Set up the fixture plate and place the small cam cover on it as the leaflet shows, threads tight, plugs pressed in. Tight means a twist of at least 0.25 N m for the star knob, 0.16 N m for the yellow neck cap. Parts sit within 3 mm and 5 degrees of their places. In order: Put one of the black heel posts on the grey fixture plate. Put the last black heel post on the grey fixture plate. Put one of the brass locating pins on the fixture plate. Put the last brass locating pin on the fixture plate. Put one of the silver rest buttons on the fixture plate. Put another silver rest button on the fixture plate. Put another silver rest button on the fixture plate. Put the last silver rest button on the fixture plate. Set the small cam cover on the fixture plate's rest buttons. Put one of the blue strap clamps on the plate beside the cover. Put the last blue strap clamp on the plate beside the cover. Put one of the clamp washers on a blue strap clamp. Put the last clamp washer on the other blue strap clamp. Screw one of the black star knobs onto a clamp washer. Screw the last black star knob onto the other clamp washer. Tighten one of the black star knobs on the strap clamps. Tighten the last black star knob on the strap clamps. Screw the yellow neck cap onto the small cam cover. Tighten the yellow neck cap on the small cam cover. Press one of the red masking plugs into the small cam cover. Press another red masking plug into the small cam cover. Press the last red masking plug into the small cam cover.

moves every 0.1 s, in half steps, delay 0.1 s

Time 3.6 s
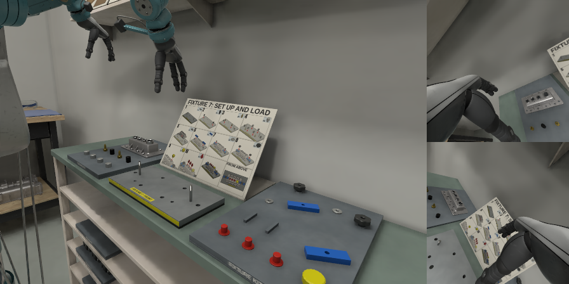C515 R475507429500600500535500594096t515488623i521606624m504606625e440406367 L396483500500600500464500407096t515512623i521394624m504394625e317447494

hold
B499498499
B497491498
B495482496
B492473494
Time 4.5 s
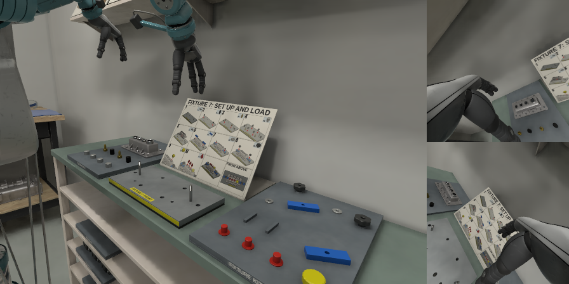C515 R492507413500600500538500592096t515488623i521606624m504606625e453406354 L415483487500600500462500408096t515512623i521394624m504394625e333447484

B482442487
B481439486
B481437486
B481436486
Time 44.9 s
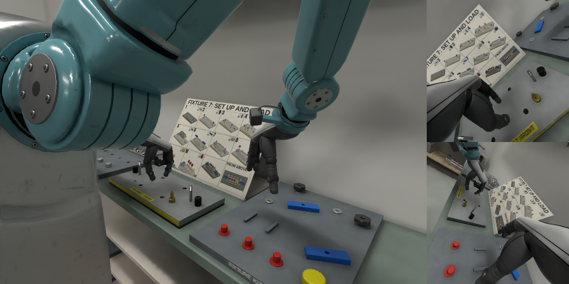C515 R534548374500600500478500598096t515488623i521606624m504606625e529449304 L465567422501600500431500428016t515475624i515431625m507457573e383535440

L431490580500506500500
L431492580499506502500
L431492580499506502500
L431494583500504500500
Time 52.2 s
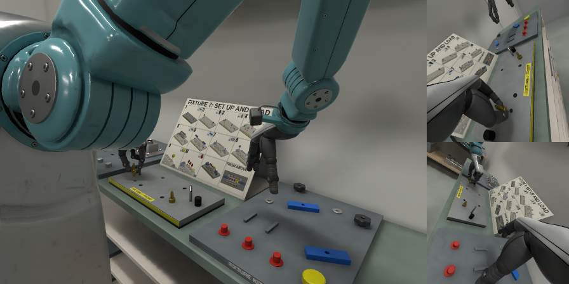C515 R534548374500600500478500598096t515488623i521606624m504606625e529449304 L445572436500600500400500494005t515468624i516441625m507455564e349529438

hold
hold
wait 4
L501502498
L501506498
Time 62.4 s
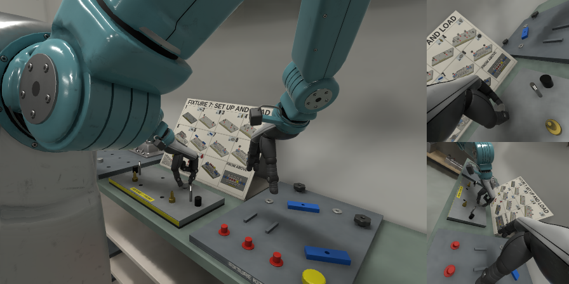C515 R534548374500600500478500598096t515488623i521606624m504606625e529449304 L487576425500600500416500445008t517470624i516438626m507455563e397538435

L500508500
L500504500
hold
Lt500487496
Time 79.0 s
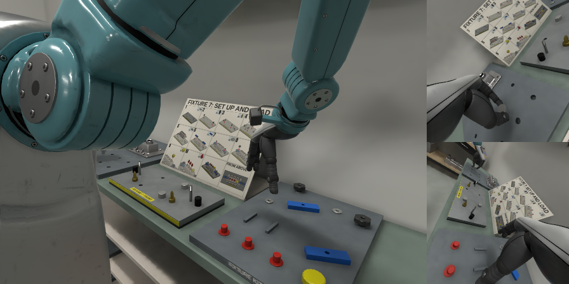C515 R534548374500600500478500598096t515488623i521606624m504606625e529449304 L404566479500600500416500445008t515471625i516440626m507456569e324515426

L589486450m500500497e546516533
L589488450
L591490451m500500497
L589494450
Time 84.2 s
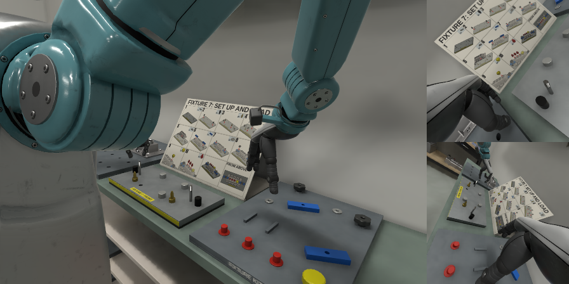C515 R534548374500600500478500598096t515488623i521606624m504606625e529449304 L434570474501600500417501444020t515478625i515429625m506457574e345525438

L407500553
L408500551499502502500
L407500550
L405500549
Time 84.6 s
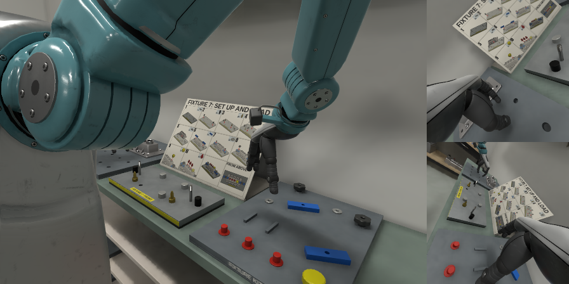C515 R534548374500600500478500598096t515488623i521606624m504606625e530449304 L414570486500600500417500445020t515478625i515429625m507457574e334520433

L404504546
L403504544
L402506538
L407508529
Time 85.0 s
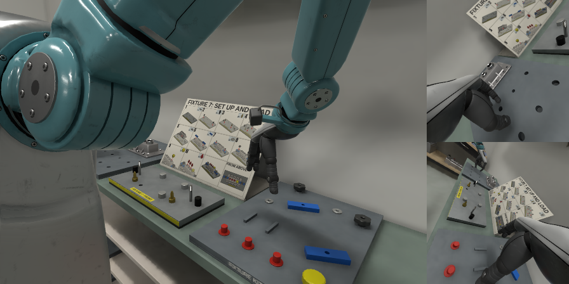C515 R534548374500600500478500598096t515488623i521606624m504606625e530449304 L394571496500600500417500445020t515478625i515429625m507457574e328517429

L416510518
L439510506
L461510496
L482506494
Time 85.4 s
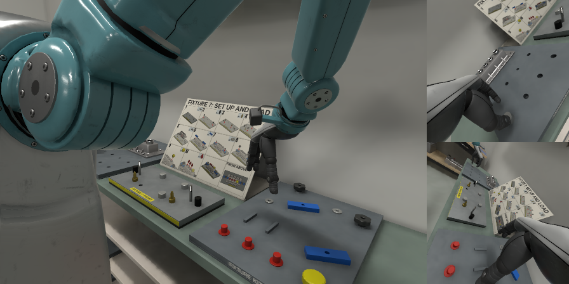C515 R534548374500600500478500598096t515488623i521606624m504606625e530449304 L376573500500600500417500445020t515478625i515429625m507457574e324516426

hold
hold
hold
hold
L502508501
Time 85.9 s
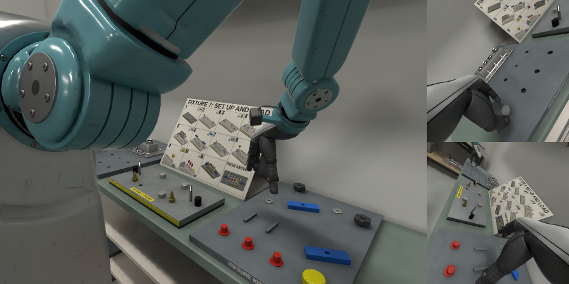C515 R534548374500600500478500598096t515488623i521606624m504606625e530449304 L374573499500600500417500445020t515478625i515429625m507457574e322515425

L503518502
L503524502
L502522501
L498514499
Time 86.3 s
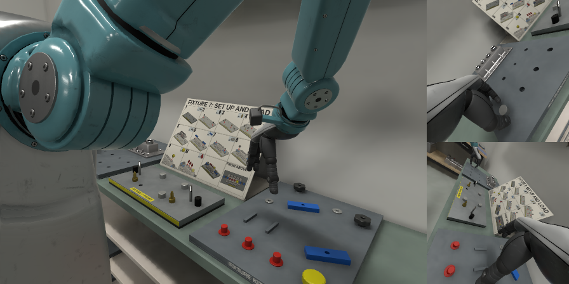C515 R534548374500600500478500598096t515488623i521606624m504606625e530449304 L374578500500600500417500445020t515478625i515429625m507457574e323517425

hold
L500500500
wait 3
Lt500494500i500505500
hold
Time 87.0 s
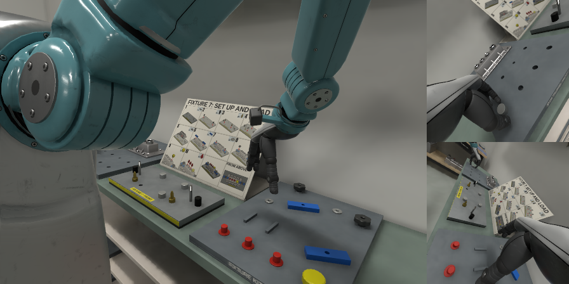C515 R534548374500600500478500598096t515488623i521606624m504606625e530449304 L374578500500600500417500445020t515477625i515429625m507457574e323517425

Lt500495500i500505500
Lt500495500i500505500
Lt500495500i500505500
Lt500495500i500505500
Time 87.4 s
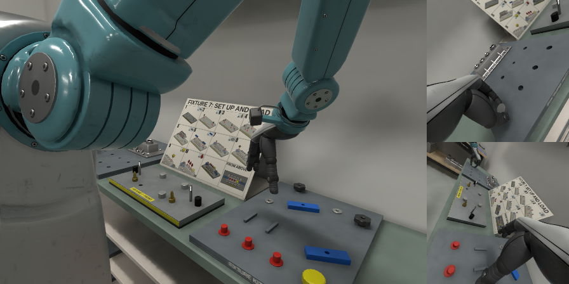C515 R534548374500600500478500598096t515488623i521606624m504606625e530449304 L374578500500600500417500445009t515471625i515435626m507457574e323517425

Lt500498499i500503499
Lt500493498i501508498m500500498
Lt501488496i502512496m500500497
Lt501486496i502513496m500500497
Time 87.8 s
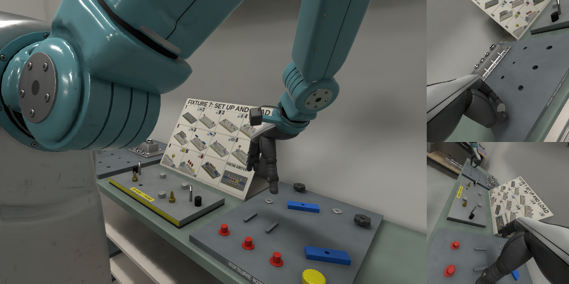C515 R534548374500600500478500598096t515488623i521606624m504606625e530449304 L374578500500600500417500445007t515469624i515437625m507457573e323517425

L500492500i502513496m500500497
L500476500m500500497
L510466487501504498500m500500497
L527470465500508500500t502486496m500500497
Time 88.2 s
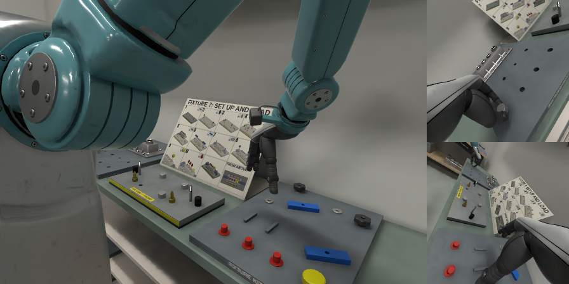C515 R534548374500600500478500598096t515488623i521606624m504606625e530449304 L374575499500600500416500445007t515469624i515438625m507456569e323517425

L545480445500510500500
L558486432500512500500m500500497
L563490423500514500500
L567490421500514500500m500500497
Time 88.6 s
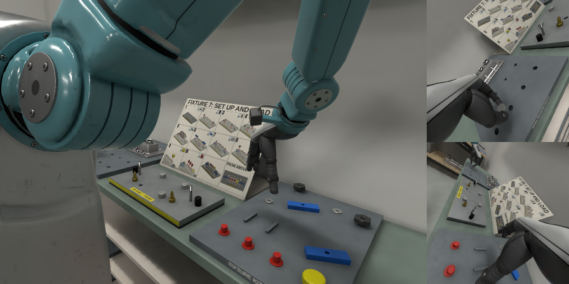C515 R534548374500600500478500598096t515488623i521606624m504606625e530449304 L386571485500600501412500453007t515469624i515438625m507456566e319512421

L567492421498514499500
L568494422498514499500
L570496423498514499500m500499499
L570496423498514499500e513502514
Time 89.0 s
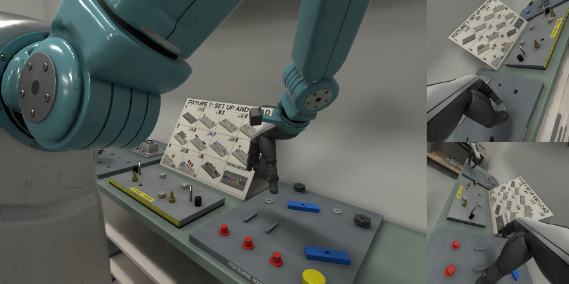C515 R534548374500600500478500598096t515488623i521606624m504606625e530449304 L399569470500600500408500461007t515469624i515438625m507456564e318512421

L569496424500516500500e518510517
L571496425500516500500e526522522
L571500425498514499500e532528525
L574498427498514499500e539528532
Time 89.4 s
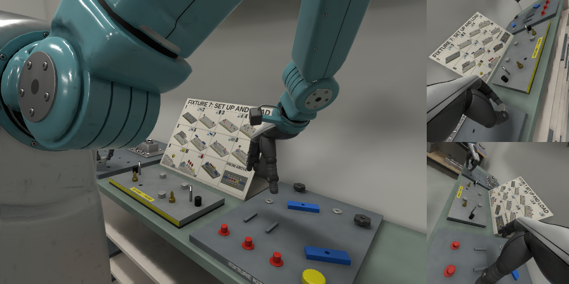C515 R534548374500600500478500598096t515488623i521606624m504606625e530449304 L416569451500600500404500473007t515469624i515438625m507455563e324516426

L576498428498514499500
L575500430500514500500
L578502432500514500500
L581504436501516498500
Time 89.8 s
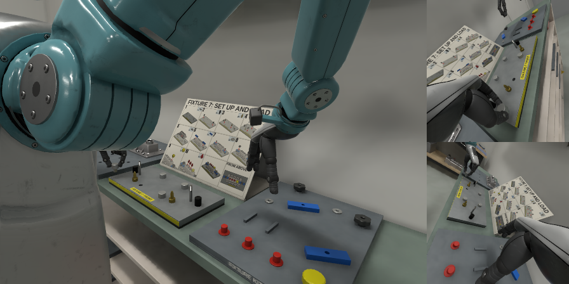C515 R534548374500600500478500598096t515488623i521606624m504606625e529449304 L433569436500600500401500483007t515469624i515438625m507455563e337524434

L581506447501514498500
L580506461498512499500
L568508479498510499500
L546510496500508500500
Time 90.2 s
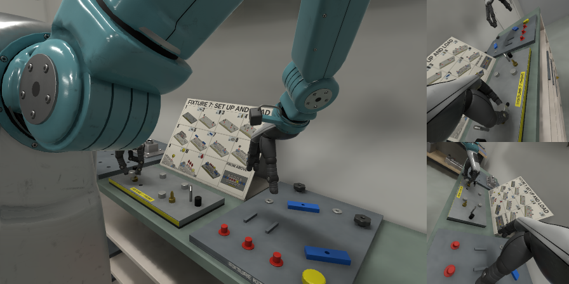C515 R534548374500600500478500598096t515488623i521606624m504606625e529449304 L448570427500600499400500492007t515469624i515438625m507455563e351531438

L525506505
L509502505
hold
hold
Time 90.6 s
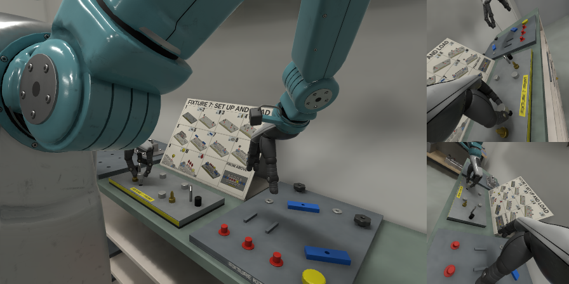C515 R534548374500600500478500598096t515488623i521606624m504606625e529449304 L452571428500600500400500494007t515469624i515438625m507455563e358533439

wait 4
L500502500
L498506499
L499510497
L499512497
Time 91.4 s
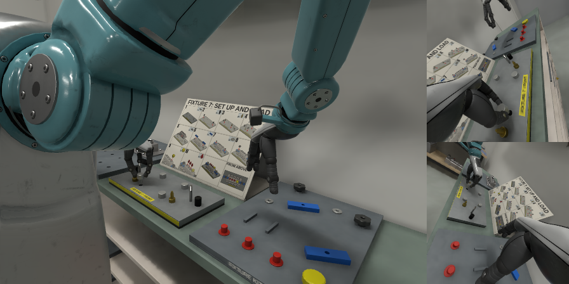C515 R534548374500600500478500598096t515488623i521606624m504606625e529449304 L452572428500600500400500494007t515469624i515438625m507455563e357533439

L500512500
L499512502
L500510500
L500510500
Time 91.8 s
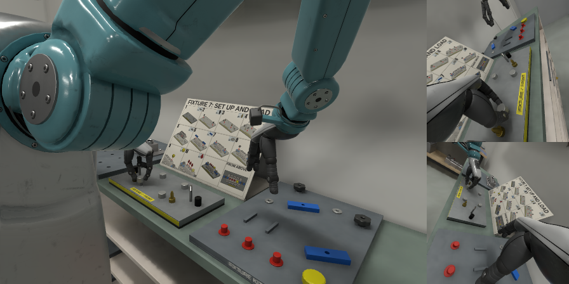C515 R534548374500600500478500598096t515488623i521606624m504606625e529449304 L452575428500600500400500494007t515469624i515437625m507455563e357534439

L500512500
L500512500
L500508500
hold
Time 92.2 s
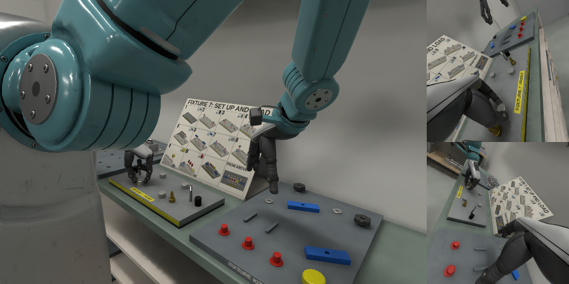C515 R534548374500600500478500598096t515488623i521606624m504606625e529449304 L452577428500600500400500494007t515469624i515437625m507455563e357535438

hold
L500502500500498500500t501490497i502510497
L500502500500496500500t500497499i500503499
Lt500501500i500499500
Lt500501500i500499500
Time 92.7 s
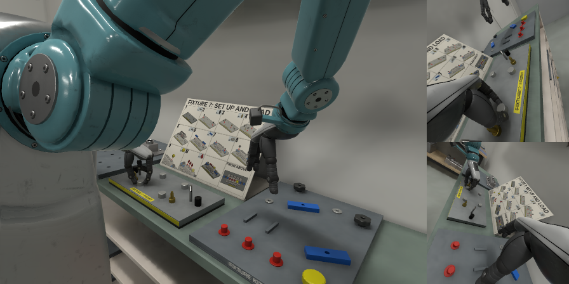C515 R534548374500600500478500598096t515488623i521606624m504606625e529449304 L452577428500600500400500493008t515469624i515437625m507455563e357536438

Lt500502500i500498500
L500498500t500502500i500498500
L500492500t500505500i500495500m500500502
L500486500t501506500i500494500m500501505
L500482500m500500506
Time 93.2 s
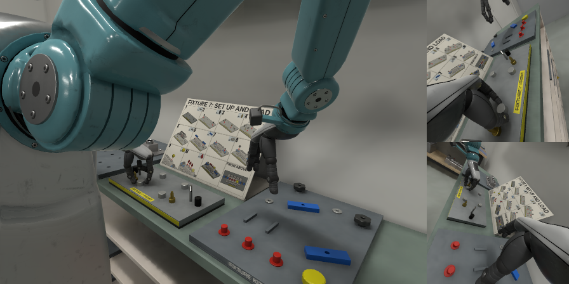C515 R534548374500600500478500598096t515488623i521606624m504606625e529449304 L452576428500600500400500492015t515474624i515432625m507455564e357535438

L500484500t500503500m499500506e501486505
L500490500m499500505
Lm500501504
Lm500500502
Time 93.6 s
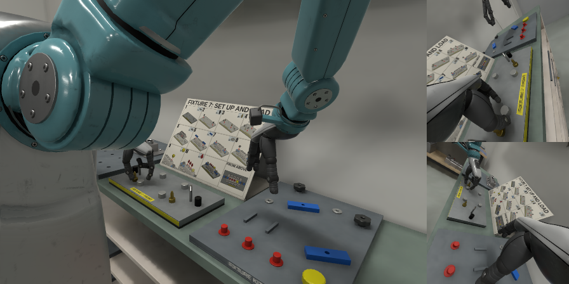C515 R534548374500600500478500598096t515488623i521606624m504606625e529449304 L452574428500600500400500492020t515478624i515428626m506456571e357533439

Lm500500502
hold
Lt500503501i500495501m500500505
Lt500514502i500484502m499496521
Lt500524500i503475500m498475542
Lt500526498i504477498m497452542
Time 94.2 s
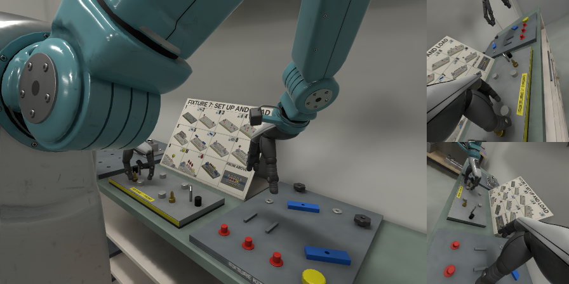C515 R534548374500600500478500598096t515488623i521606624m504606625e529449304 L452574428500600500400500492029t515483626i515421627m506457582e357533439

Lt500521497i505483497m499444526
Lm500468510
Li502496499m501482501
hold
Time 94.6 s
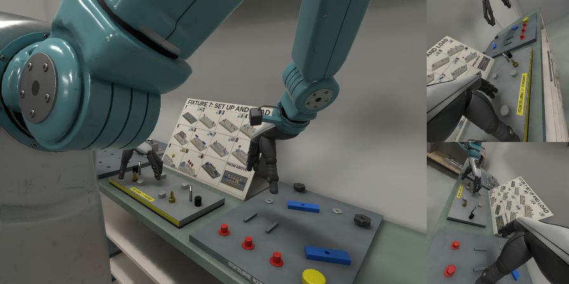C515 R534548374500600500478500598096t515488623i521606624m504606625e529449304 L452574428500600500400500492096t515511623i520396625m504401626e357533439

L501498503t500498501i500506501m500501499
L495486516500496500500t500492501i500512501m500509499
L491472536500490500500t500489501i500514500m500511499
L484470564500482500500t500487501i500510500m500512500
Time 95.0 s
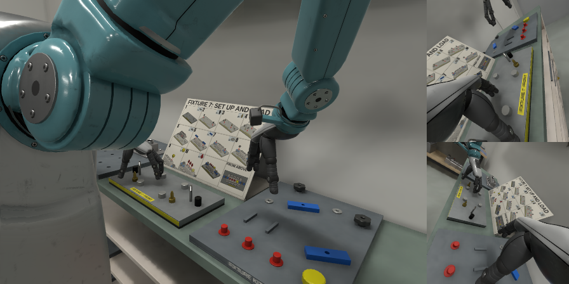C515 R534548374500600500478500598096t515488623i521606624m504606625e529449304 L452573429500600500400500491094t515510624i521402626m504400625e356532439

L477472584500478500500m500505500
L475476596500478500500m500505500
L473480602502478501500t500497498
L473484602502476501500t500502500i500503500m500504500
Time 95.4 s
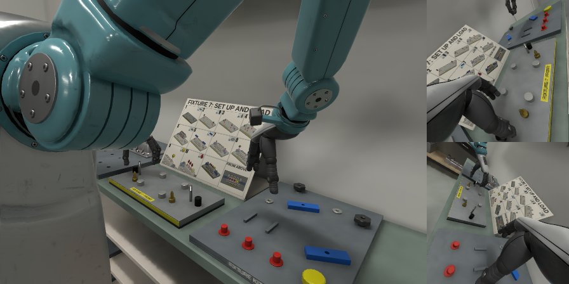C515 R534548374500600500478500598096t515488623i521606624m504606625e529449304 L448566446500600499403500477070t515496625i521412626m504410625e352528440

L472488601500476500500t500501500i501500500m500501500
L472490601500476500500t500498500i500501500
L472490604502476501500t500491500i500503500m500501500
L473490602502476501500t500501500i500499500m500499500
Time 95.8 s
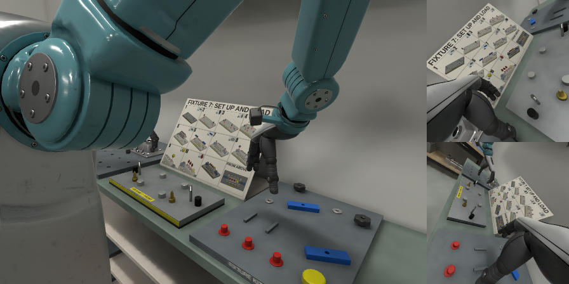C515 R534548374500600500478500598096t515488623i521606624m504606625e529449304 L442564468500600499408500460068t515496625i521413626m504413625e350525440

L473492602503476499500t500501500
L473494602503476499500m500499500
L473496602500476500500e528486512
L473498602502478501500
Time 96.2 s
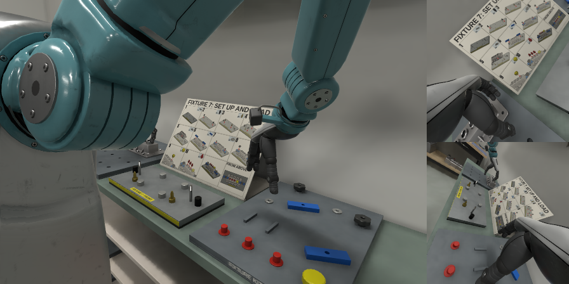C515 R534548374500600500478500598096t515488623i521606624m504606625e529449304 L436562490500600500417500444067t515494625i521412626m504412625e354523441

L473500602502478501500
L475502596502478501500
L478504586503480499500
L485508563503484499500
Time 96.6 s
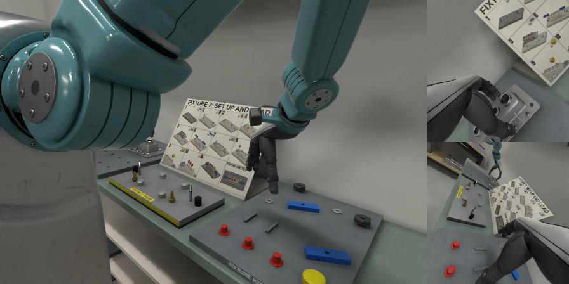C515 R534548374500600500478500598096t515488623i521606624m504606625e529449304 L430562512500600499427499432067t515494625i521412626m504412625e363520444

L491510539502490501500
L496506519
hold
hold
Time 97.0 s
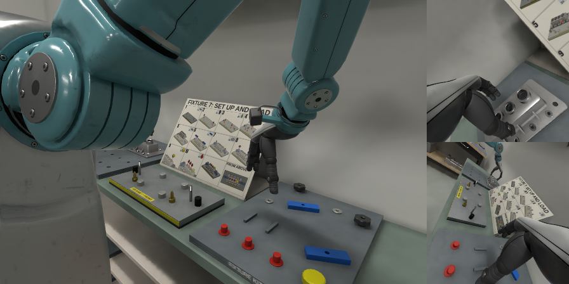C515 R534548374500600500478500598096t515488623i521606624m504606625e529449304 L428563522500600499433500426067t515494625i521412626m504412625e371519445

L500502500
hold
hold
hold
